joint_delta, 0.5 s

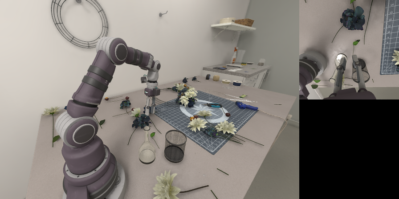R joints -22 31 7 84 8 71 -83, 251 126 158, -9 -3 -100, 97 24 -10, 19. Camera 43 -259 419, 42 80 -43, 88 -47 0

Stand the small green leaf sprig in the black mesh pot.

R302740347360639505556500
